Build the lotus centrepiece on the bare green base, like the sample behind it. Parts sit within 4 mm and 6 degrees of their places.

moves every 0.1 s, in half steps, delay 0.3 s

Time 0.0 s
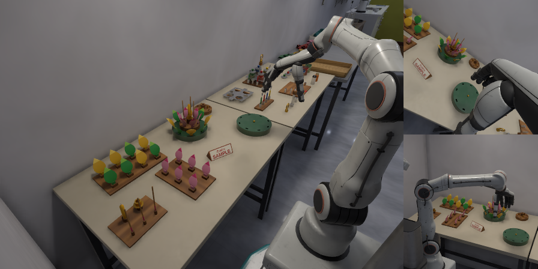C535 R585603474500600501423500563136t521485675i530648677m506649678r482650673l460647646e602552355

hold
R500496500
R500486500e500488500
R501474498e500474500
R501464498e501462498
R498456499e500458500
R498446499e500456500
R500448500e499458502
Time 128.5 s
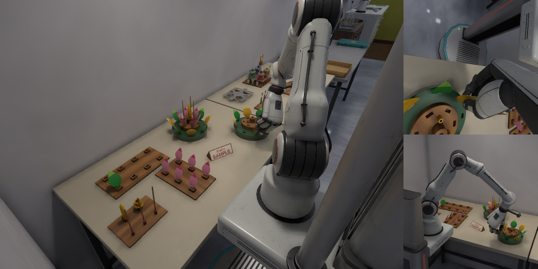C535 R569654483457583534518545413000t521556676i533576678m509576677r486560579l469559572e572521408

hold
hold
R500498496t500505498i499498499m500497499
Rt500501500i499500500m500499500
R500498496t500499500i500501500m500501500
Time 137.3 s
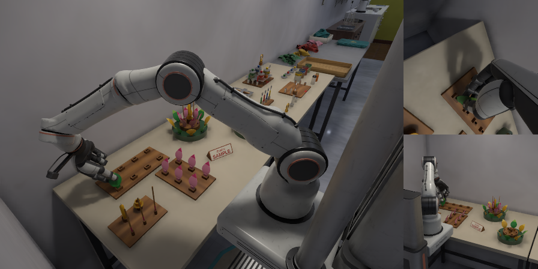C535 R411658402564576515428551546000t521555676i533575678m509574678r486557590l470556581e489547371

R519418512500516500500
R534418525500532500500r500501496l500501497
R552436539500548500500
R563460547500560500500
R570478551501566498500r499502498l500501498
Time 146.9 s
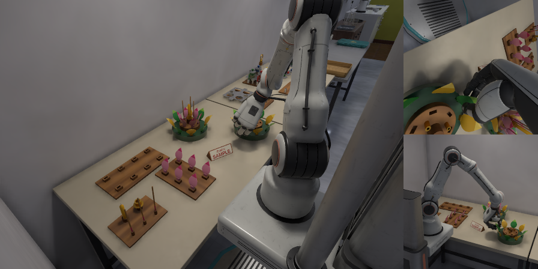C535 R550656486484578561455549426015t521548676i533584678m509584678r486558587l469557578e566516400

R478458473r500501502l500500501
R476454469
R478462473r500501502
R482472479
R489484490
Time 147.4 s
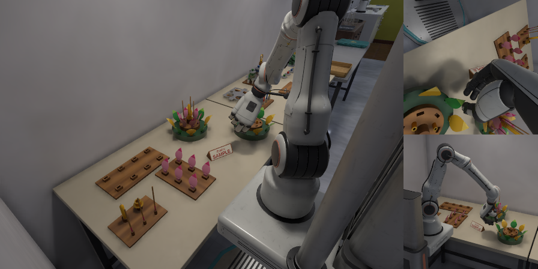C535 R546647481484577561455550426015t521549676i533585678m509585678r486556592l470556584e564512390

hold
hold
hold
hold
Rt500494502i501508503m500497497
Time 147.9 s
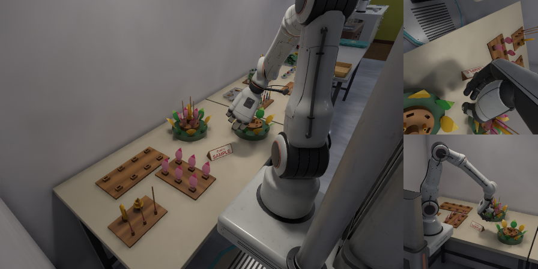C535 R542641477484578561455549426015t521549676i533585678m509585678r486557594l469556584e563510383

Rt499476504i498528505m498482482
Rt500457503i494546502m499475455
Rt501450499i490551496m500481439
Rt501463497i491536494m502493451
Rt500475495i493519495
Rt500488497i497506498
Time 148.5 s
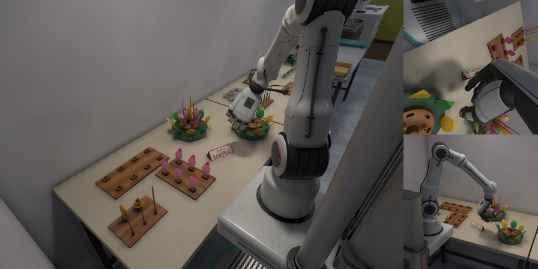C535 R542642477484578561455549426041t521527680i532611683m507567657r486557594l469556584e563510383

Rm500502496
hold
hold
hold
hold
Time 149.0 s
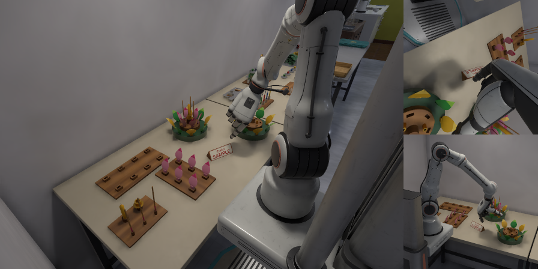C535 R542642477484578561455549426099t521484675i522648676m509561607r486557594l469556584e563510383

R497500496498498499500i500498501
R490500488496482498500t500506502i500488502
R483498480496466500500t500511502i500482502
R480498478494460499500t500511501
R480500478492458498500t500512500i500490500
R473500474493450496500t500509499i500490499
R466498471491442495500t500511500i500490500
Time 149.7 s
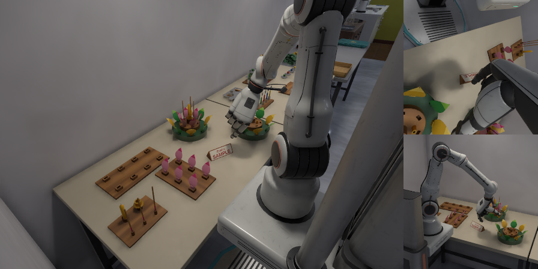C535 R539641473473580554472547416081t522494677i522631678m509562606r486557594l469556584e562510385

R461500466490436493500t500512500i500489500
R458500464490434493500t500512500i500488494
R456500463491432491500t500511500i500488490
R456500463494432490500t500509499i501489483
R452498463494432490500t500509494i502489484
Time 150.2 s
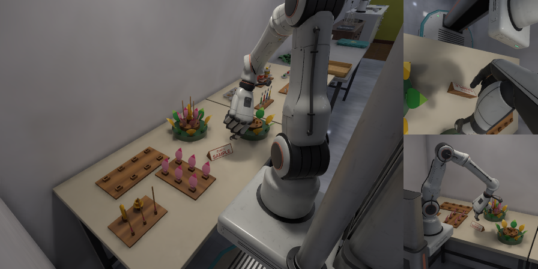C535 R530642464455584531517541411059t522509677i522617678m509562606r486557594l469556584e560512389

R451498460497432489500t500511486i502490489
R448500461497432489500t501509483i501497495
R447500459499434488500t499504490i500498499
R448500457501434489500t501506491i500497500
R447498454501434489500t501510494
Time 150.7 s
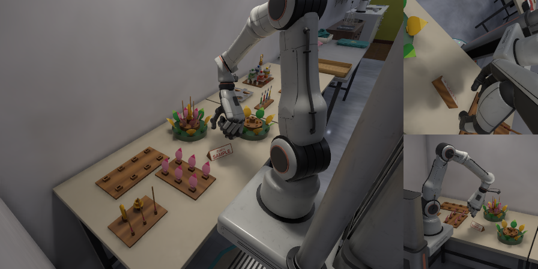C535 R517642452455589496571533438032t523526668i524598657m509562606r486557594l469556584e552513392

R446498453503434490500t500502499i500498499m500500499r499500499
R444498452505434491500t500498499i500499500r499500500
R443500450505434491500t501500499
R442500447506436492500
R439500445508436493500m500500501
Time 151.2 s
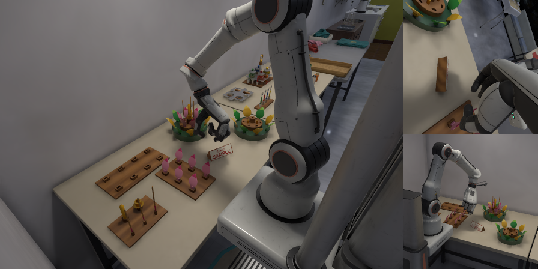C535 R504642439475594475597524494022t523535657i524595656m509562605r486557593l469556584e543514388

R438498442507436495500t500503499i500498499
R439498441506436497500t500503500i500499500
R438498438508438497500
R433498433509438500500i500501500
R431500430509440500500
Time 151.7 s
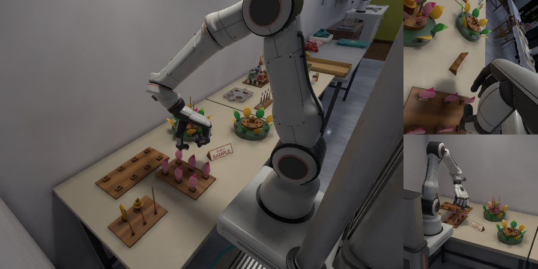C535 R488642424500596473584515553020t524537654i524594656m509561605r485557594l469556584e536513379

R429500424508446502500
R424500421507448504500
R422500420505452503500
R423502419505458503500
R423504419504460505500
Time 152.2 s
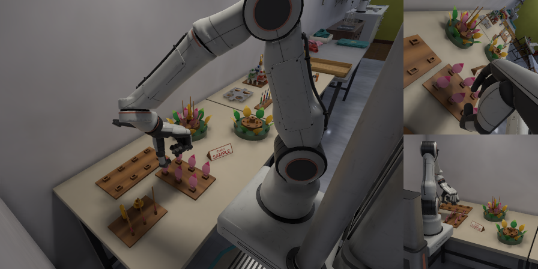C535 R470642405514598487542507591018t524539655i524595656m509562606r485557594l469556584e533513369

R426508425503462506500
R435514434502466505500
R446520444502470505500
R466528466500482504500
R487532486498492504500
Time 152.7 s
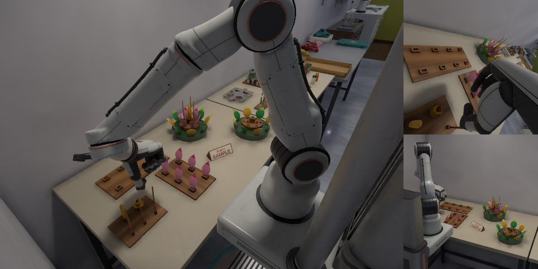C535 R449644384515599499503501600018t524539655i524595656m509562606r485557594l469556584e526516360

R498520499
hold
hold
hold
hold
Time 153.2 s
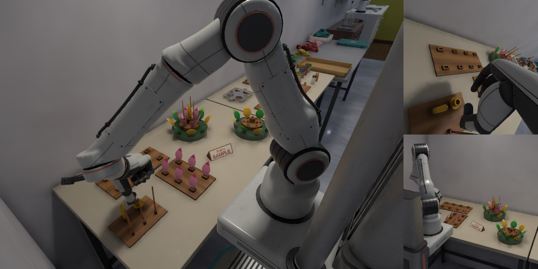C535 R443650378514599502490500600018t524539655i524595656m509562606r485557594l469556584e520519356

R504500502
R504498505
hold
hold
hold
R503514499
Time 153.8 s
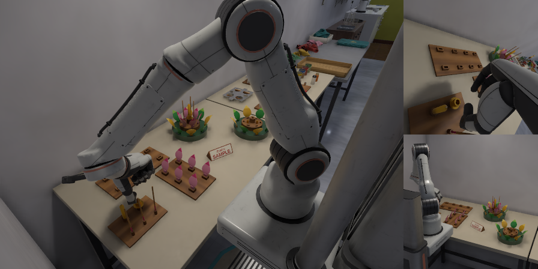C535 R443650378513599501491500600018t524539655i524595656m509562606r485557594l469556584e520518356

R503530499
R503542499
R502544501
R504546502
R504546502
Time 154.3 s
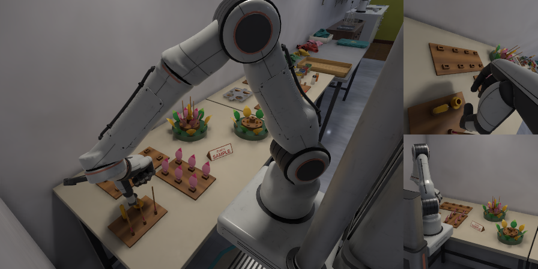C535 R443653378514599501491500600018t524539655i524595656m509562606r485557594l469556584e518520356

R502538501
R500528500
R502514501
hold
hold
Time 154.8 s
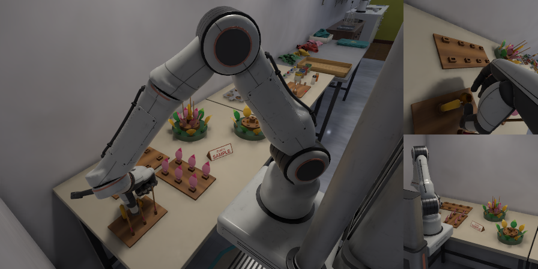C535 R443666378514599501491500600018t524539655i524595656m509562606r485557594l469556584e511524355

Rt500502500i500497500
Rt500504500i500495500
Rt500504500
Rt500503500i500495500
Rt500498500i501495500
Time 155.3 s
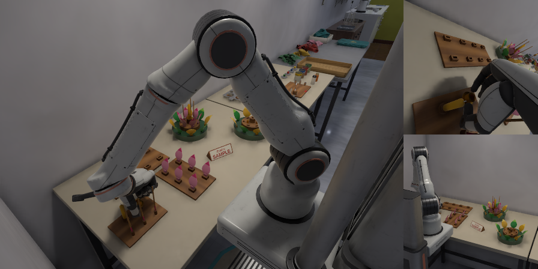C535 R443668378513599501491500600016t524540655i524593657m509562606r485557594l469556584e510525355

Ri501495500
Rt500500499i500499499m500500499
Rt500504498i500498498m500500497r500501498l501500498
Rt501507498i501496497m500499495r500500496l501501496
Rt501507498i501494498
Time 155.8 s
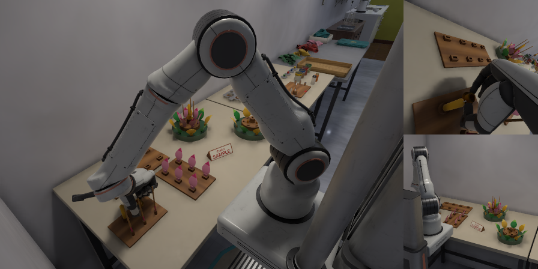C535 R443668378513599501491500600014t524539655i525588657m509561606r485557594l469556584e510525355

Rm500500495r500500496l501501496
Rm500500495r500500496l501501497
Rr500501496l501501497
Rt500501500i500499500m500500496r500501496l500501497
Rm500501496r500501496l500501497
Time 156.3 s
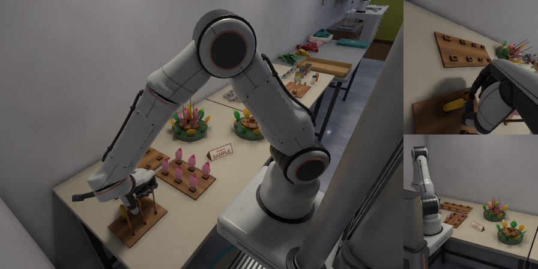C535 R443668378513599501491500600007t525545653i526585655m509561599r486557589l470557580e510525355

Rm500502498r500502498l500500498
Rt500502500i500498500
Rl501499501
hold
hold
hold
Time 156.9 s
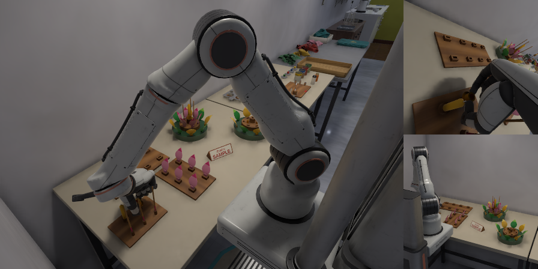C535 R443668378513599501491500600008t524545654i525585656m509563594r486559584l469558575e510525355

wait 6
R503486499
R503468499
R502452501
R504442505500502500500
R513432523500508500500t500504499i500496499
R527428544500516500500i501496499m500500499r500501499l500500499
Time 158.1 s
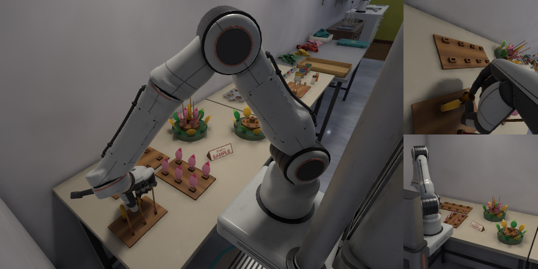C535 R443662378513599501491500600008t524545654i525585656m509563594r486559584l470558576e513523355

R543442568500524500500t501505498i501495498m500501498r499501498l500501498
R554462583501530498500t501505498m500501497r499501497l500501497
R561480595499534497500t501506498i501495497m500501497r499501497
R562488601501538498500r500501497l500501498
R564494602501538498500i501494498m500500498
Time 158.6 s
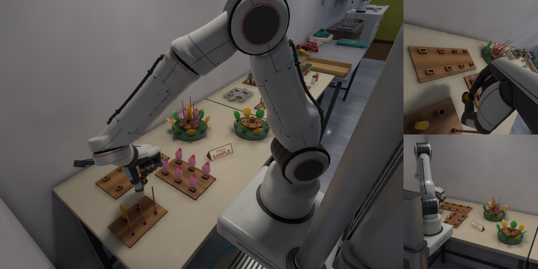C535 R450647389513599499504500600007t524545654i526584656m509563592r486560583l469558575e523517360

R567496601503538499500
R568498602503538499500
R569496600503538499500
R572496599504538497500
R573496597504538497500
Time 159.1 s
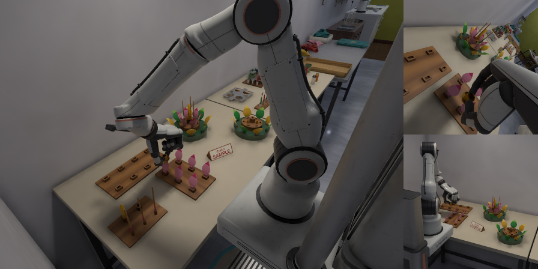C535 R466645415512599494538502593007t524545654i526584656m509564589r486561580l469559572e528515369

R574498596501538498500
R578498593501540498500
R580498592504540497500
R582496589504540497500
R583496587504538497500
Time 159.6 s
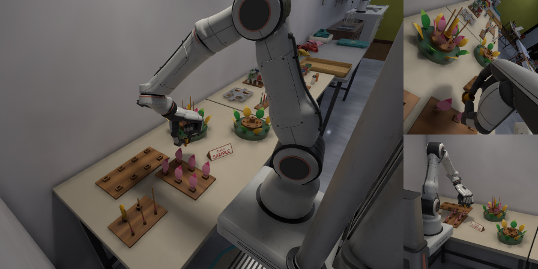C535 R485644441509599489568502573007t524545654i526584657m509564589r486561580l469559572e531515379

R588498587504540497500
R590498582501540498500
R592498578501540498500
R592496574502538496500
R597496574504540497500
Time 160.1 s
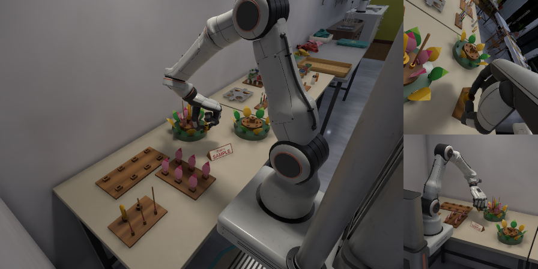C535 R506643465505599487590501544007t524545654i526584657m509564589r486561580l469559572e533518392

R598496567503540499500
R600498564501538498500
R601498562502538496500
R599498561502538496500
R595498559501538498500
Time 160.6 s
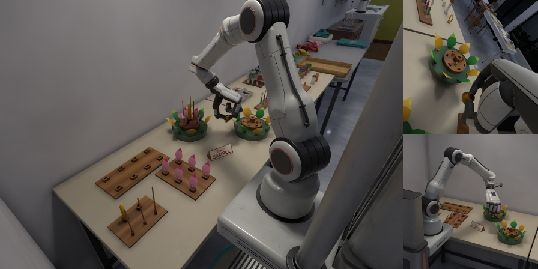C535 R531642485500599486600502508007t524545654i526584657m509564589r486561580l469559572e539523406

R592498557501536498500
R584502551501532498500
R571508542503526499500
R547518527503516499500
R521522511501508498500
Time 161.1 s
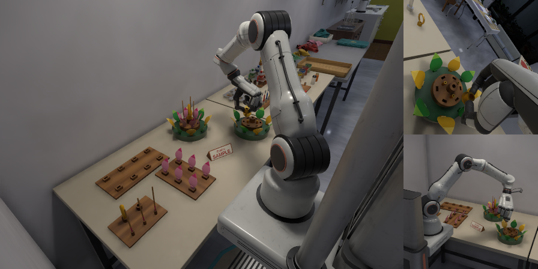C535 R557642501496599486596500473007t524545654i526584657m509564589r486561580l469559572e547532422

R504516502
hold
Rt500503499i500497498
Rm500499503r500500502l501499502
Rm500499504r500499503l501499503
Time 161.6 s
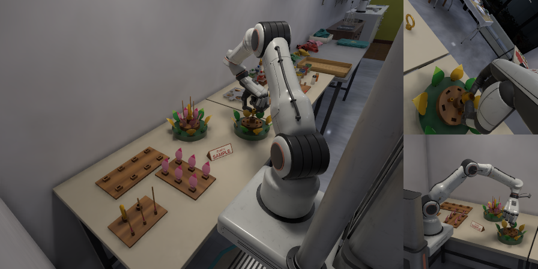C535 R565647507495599487593500462007t524545654i526584657m509564589r486561580l469559572e552540430

Rm500499504r500499503
R500496496m500500503r500499502l501499502
R499496493
hold
hold
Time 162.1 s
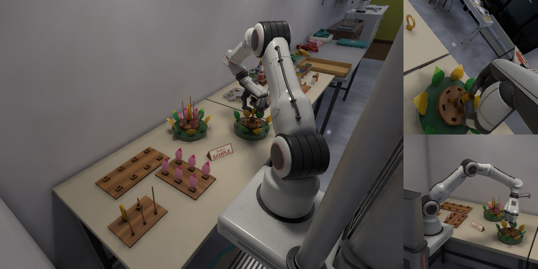C535 R565646507495599487593500462007t524545654i525584656m509563593r486560583l469558575e552540430

hold
R499498497503500499500
R498500495505500496500
R498502495506500494500
R497504496505500496500
R499504497
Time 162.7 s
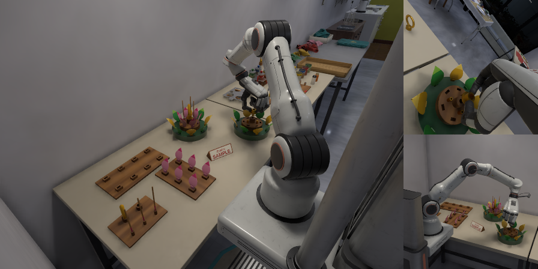C535 R565646506495599488593500463007t524545654i525584656m509563594r486559584l469558576e552539429

R502506496
R502508496
R499508497
R499506497
R501506498
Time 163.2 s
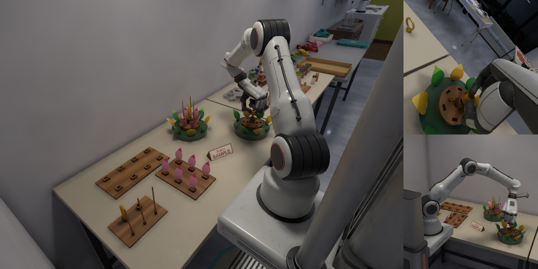C535 R565648506498600490593498463007t524545654i525584656m509563594r486559584l469558576e551539429

R501508498
R501508498
R499508497
R499508497
R499506497
